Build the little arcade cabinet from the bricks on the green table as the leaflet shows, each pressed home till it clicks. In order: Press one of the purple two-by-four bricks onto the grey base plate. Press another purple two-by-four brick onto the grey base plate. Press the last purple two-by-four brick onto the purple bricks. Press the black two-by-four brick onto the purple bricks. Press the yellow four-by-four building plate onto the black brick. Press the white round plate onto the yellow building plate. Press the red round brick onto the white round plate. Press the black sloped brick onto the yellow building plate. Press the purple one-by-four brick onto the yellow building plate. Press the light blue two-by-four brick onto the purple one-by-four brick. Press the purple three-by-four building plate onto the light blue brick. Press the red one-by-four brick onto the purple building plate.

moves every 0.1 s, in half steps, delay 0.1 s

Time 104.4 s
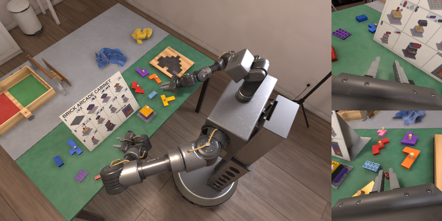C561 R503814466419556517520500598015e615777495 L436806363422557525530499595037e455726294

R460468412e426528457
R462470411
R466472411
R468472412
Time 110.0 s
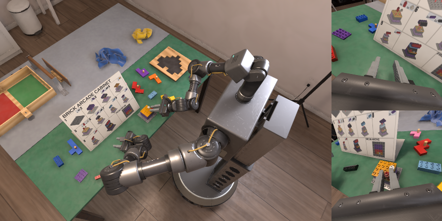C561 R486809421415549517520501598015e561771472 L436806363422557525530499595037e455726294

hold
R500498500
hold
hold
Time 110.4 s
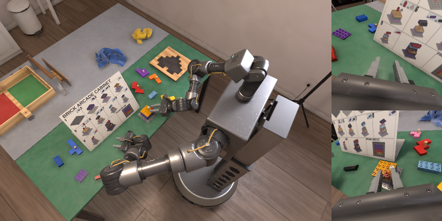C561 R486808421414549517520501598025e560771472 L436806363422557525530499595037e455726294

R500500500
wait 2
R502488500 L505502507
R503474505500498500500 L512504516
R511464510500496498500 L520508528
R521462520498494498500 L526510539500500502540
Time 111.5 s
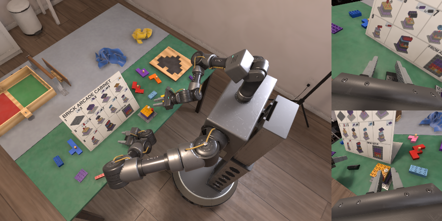C561 R493799428415552510512500599025e569765486 L443810374422557525530500595056e456737302

R558524552499480494500 L519512532
R566536557499478492500 L515514523
R570542564499474492500 L510510516
R574540567500474490500 L507506509
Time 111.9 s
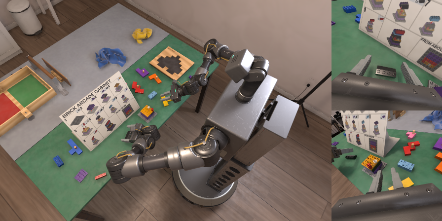C561 R505803439416555498497500600025e590756504 L447813380422557525530500595083e457743309

R575536571500474490500 L504502503
R575530571502474490500e593434540
R575522571501474492500e588434531 L500500500
R575512573501474492500
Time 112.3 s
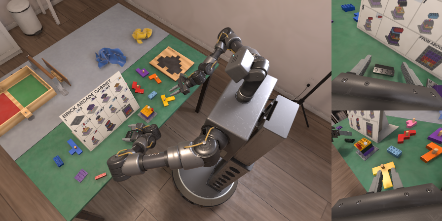C561 R521811454422560483478500598025e610743515 L448813382422557525530500595083e457743310

R577504573502472490500
R577496573504472490500
R575492573503474492500
R573486573503474492500
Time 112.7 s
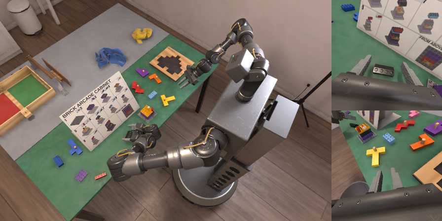C561 R537812470430565469460500592025e629730518 L448813382422557525530500595083e457744310

R570484570503476492500
R565484563505478495500
R556486554505480495500
R540488541503484494500
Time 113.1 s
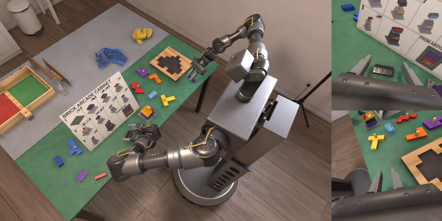C561 R552808484439568460444500583025e645722516 L448813382422557525530500595083e457744310

R525492531501490496500
R515496519500494498500
R509500510
R504500503502498500500
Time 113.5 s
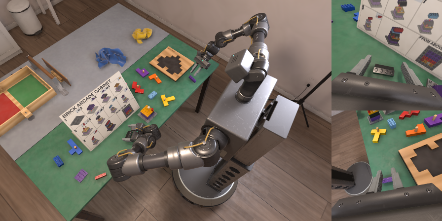C561 R559807491444570456438500578025e649719515 L448814382422557525530500595083e457744310

hold
hold
hold
hold
L500510500
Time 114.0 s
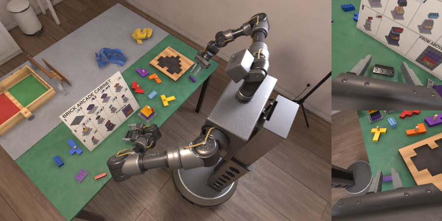C561 R559807491445571456437500578025e649719515 L448813382422557525530500595083e457744310

L500522500
L500530500
L500532500
L500526498
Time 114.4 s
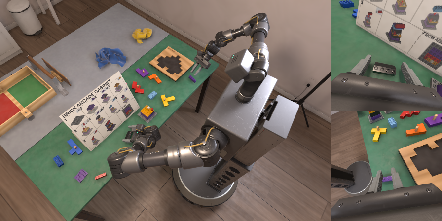C561 R559807491445571456437500578025e649719515 L448818382422557525530500595083e457743313

L502516498
hold
hold
L500500500500500500460
L500500500500500500460
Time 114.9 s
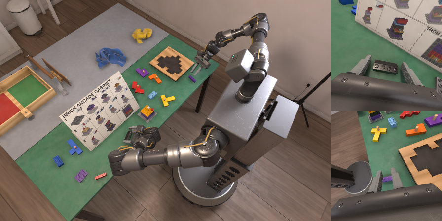C561 R559807491445571456437500578025e649719515 L448821382422557525530500595083e457744316

L500500500500500500460
L500500500500500500460
L500500500500500500460
L500500500500500500490
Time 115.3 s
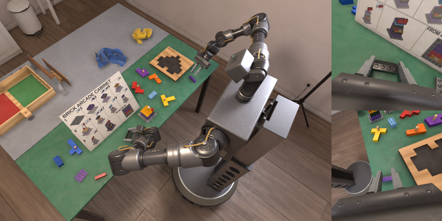C561 R559807491445571456437500578025e649719515 L448821382422557525530500595063e457744316

L500500500500500500490
L500500500500500500490
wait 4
L500486500498502500500
L498470498500504500500
L497454495500508500500
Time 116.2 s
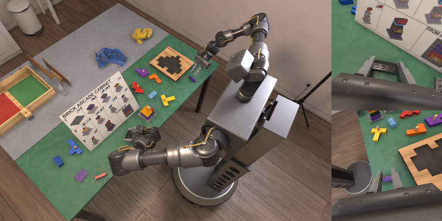C561 R559807491445571456437500578025e649719515 L448821382422557525530500595063e457744315

L494440497500514500500
L491430494500520500500
L487426492500526500500
L489438492500528500500e485386495
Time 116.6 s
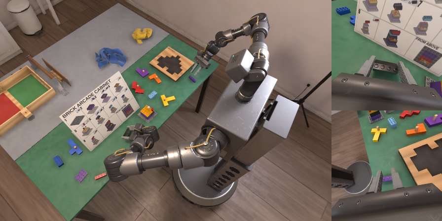C561 R559807491445571456437500578025e649719515 L447808381425557533540500592063e454734308

Re498496502 L490454488500526498500e492408489
L486456490500524500500e506448448
R498498500 L488456488500528500500e518476404
L488454488500534500500e528480389
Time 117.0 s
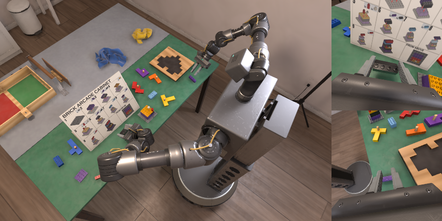C561 R559807492445570456437500578025e649719515 L445797379433558547557500582063e453716302

L490454488500538500500e534480390
L491460490500538500500e537488401
L495466495500538498500e538496415
L498470500500538498500e533502433
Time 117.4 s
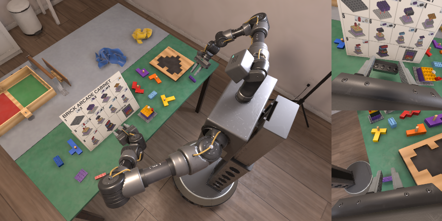C561 R559806491445571456437500578025e649719515 L443787377447557563577501564063e460712279

L503478505500538500500e526508452
Re500502500 L507482509500538500500e519512469
L512488516500538500500e509508483
L519494521500538500500e500502502
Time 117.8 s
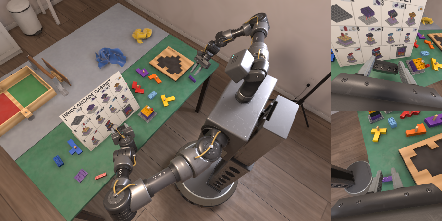C561 R559806491445571456437500578025e649719515 L443782378467558575592500540063e465714268

L524500528500536500500
L527504533500536498500
L534510540500538498500
L537514545500538500500
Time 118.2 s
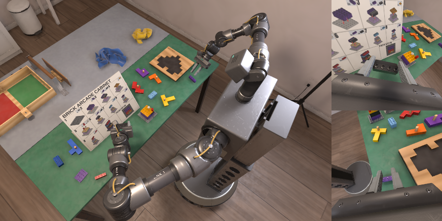C561 R559807491445571456437500578025e649719515 L448782383489558581599500513063e464714271

L544520550500538500500
L548526554500536500500
L549530559500536500500
L553534561500536500500e471512589
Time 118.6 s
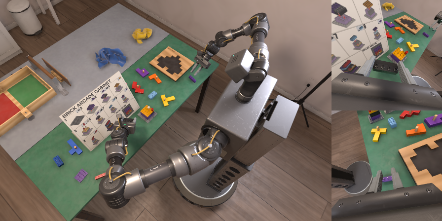C561 R559807491445571456437500578025e649719515 L456785392510558581599500488063e458715283

L555536562500536500500
L555538562500536500500
L555536562500536500500
L551538559500534500500
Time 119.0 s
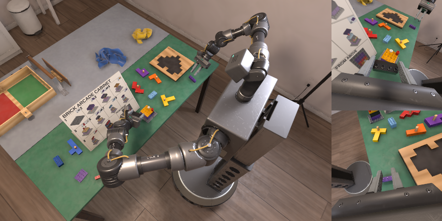C561 R559807491445571456437500578025e649719515 L469794407534558574591500458063e453719302

L544538552500530500500
L538536543500526500500
L526530529500518502500
L515526517500510502500
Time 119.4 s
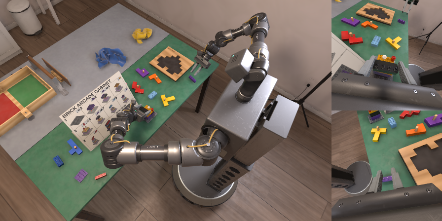C561 R559807491445571456437500578025e649719515 L479802419551558564579500438063e452724321

L507516507500504500500
L502508502
L502504500
hold
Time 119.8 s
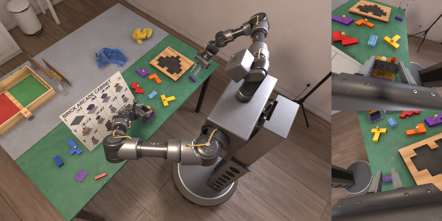C561 R559807491445571456437500578025e649719515 L481806421553558562576500435063e453727326

hold
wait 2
L502502502
L503504505500502500500
L503506505
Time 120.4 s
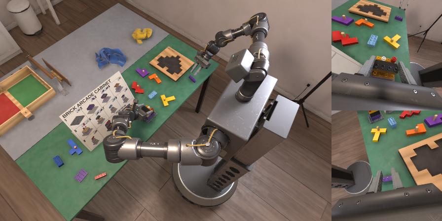C561 R559806491445571456437500578025e649719515 L481806421553558562576500435063e453727326

L502506502
L500506500
L500504500
L500502502
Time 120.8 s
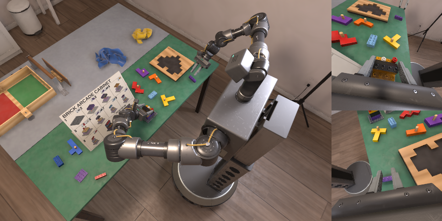C561 R559807491445571456437500578025e649719515 L482808422554558561575500434063e453728327

L500502502
L500504500
L503504496
L502512498498500502500
L500520498
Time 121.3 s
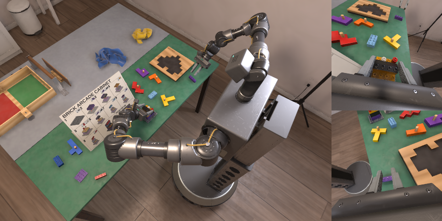C561 R559807491445571456437500578025e649719515 L482808422554558561575500434063e453728327

R500500500 L498528498496500501500
L498536498493500503500
hold
L498530498
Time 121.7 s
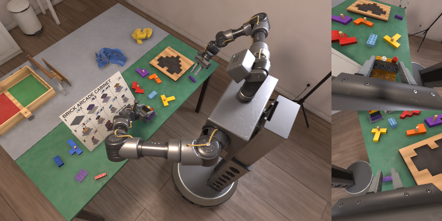C561 R560806491445570456437499578025e649719515 L482809422554558561575500434063e454729328

L498530498494498501500
hold
L498526498
L498512500498498502500
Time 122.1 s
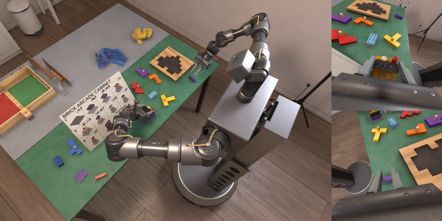C561 R560806491445570456437499578025e649719515 L482809422554558561575500434063e454729328

L500500500500498500510
L500496500
hold
Le499492504
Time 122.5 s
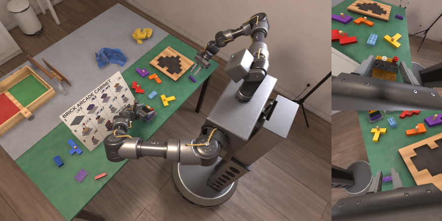C561 R559807491445571456437500578025e649719515 L482809422554558561575500434073e453729328

L500498498
hold
hold
L500502500
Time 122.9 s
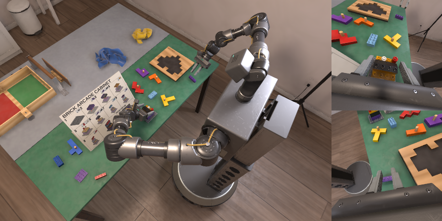C561 R559806491445571456437500578025e649719515 L482809422553558561575500434073e453728328

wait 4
L500500500
hold
hold
R500508500 L498490500
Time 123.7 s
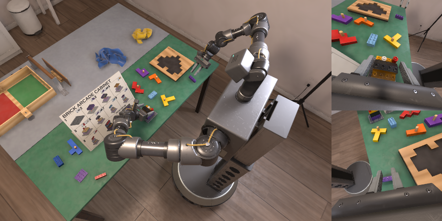C561 R559806491445571456437500578025e649719515 L482809422553558561575500434073e453728328

R500516500 L493480495500496500500
R500522500 L486472488502488500500
R500524500500500500540 L477470478502480500500
R500522498500500500540 L465472468500472500500
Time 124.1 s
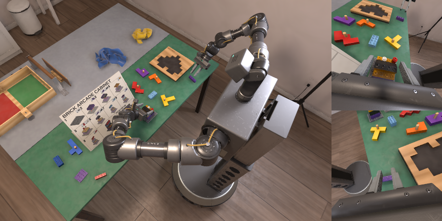C561 R559809492445571456437500578025e647720515 L480805421551558564578500437073e453726324

R502518498500500500540 L454478460500464500500
R500514500500500500540 L447484453500458500500
R500508500500500500527 L446490448500456498500
L442494448502454498500
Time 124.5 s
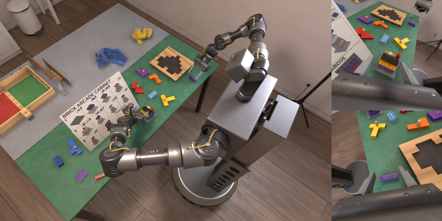C561 R559813491445570455437500578071e645722516 L471800413533558575591500459073e453724308

L440496446502454500500e516504426
L440500444500454500500e517502434
L440500444500452500500e518502438
L440498444502452500500e520504442
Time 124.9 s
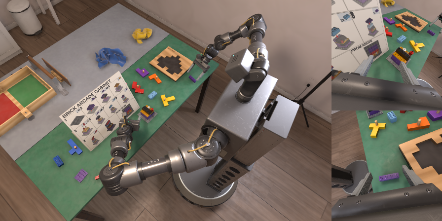C561 R559814491445570455437500578084e645722516 L458799401506557582600500493073e456725292

L439498441502452500500
L441500442500454500500
L441500442500454500500
L439498439500452502500
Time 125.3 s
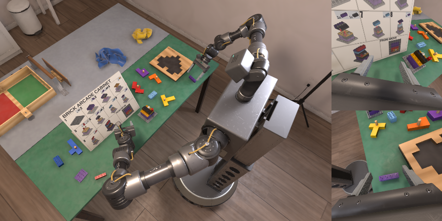C561 R559814491445570455437500578084e645722516 L445799389477557579596500528073e460725280

L441498440500452502500
L441498438502452500500e509498481
L443500438502452500500e507496485
L443498438500454500500
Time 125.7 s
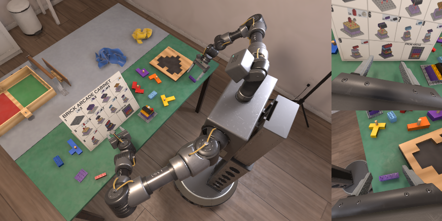C561 R559814491445570455437500578084e645722516 L432799375451556566580500560073e463726274

L444498436500454502500
L444498436500452502500
L444498436500452500500
L446500436500452500500
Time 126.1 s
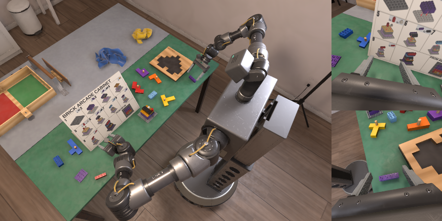C561 R559814491445570455437500578084e645722516 L419798362430556545554500584073e464726271

L446500434500452500500
L448500435498454500500
L446498434498452502500
L448500435498452502500e484508538
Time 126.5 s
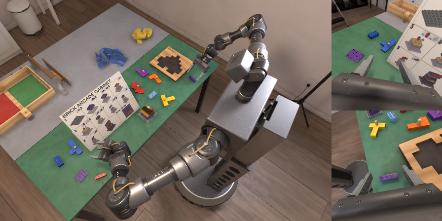C561 R559814491445570455437500578084e645722516 L408798347419556519522499598073e463726273

L448500433500452500500e485514542
L448498433500452500500
L453500431498452500500
L453500431498450500500
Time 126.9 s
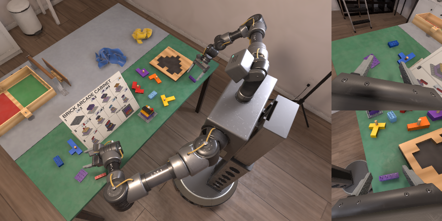C561 R559814491445570455437500578084e645722516 L398798335417555494492499600073e461729280

L454502434498450500500
L454504436498452500500
L456508436500452500500
L459512439500452500500
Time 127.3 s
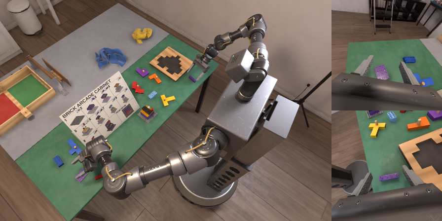C561 R559814491445570455437500578084e645722516 L386798319426555461453500588073e458734291

L461516439498454498500
L466522448498460498500
L471528457500466500500
L479528468500476500500
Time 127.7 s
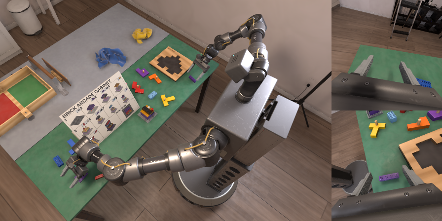C561 R559814491445570455437500578084e645722516 L377801306443555439427500568073e455737305

L487526480500484500500
L493520491500492500500
L496512497500496500500
L498506498
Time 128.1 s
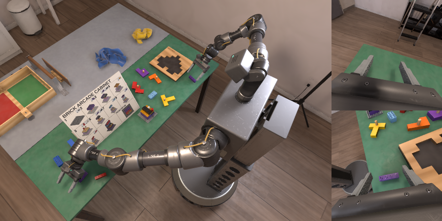C561 R559814491445570455437500578084e645722516 L374806301452554431418500557073e455740315

hold
hold
hold
R500510500
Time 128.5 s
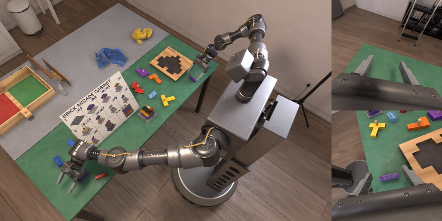C561 R559814491445570455437500578084e645722516 L374807300452554431418500557073e456741316

R498520500500500498500
R498528500
R500530502
R502524500
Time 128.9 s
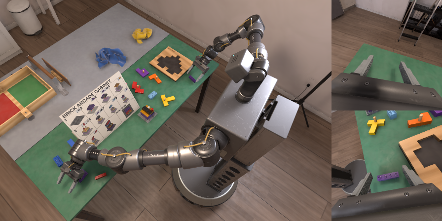C561 R559818491445571455437500578084e643723516 L374807300452555431418500557073e456741316

R500512500
R500506500
hold
hold
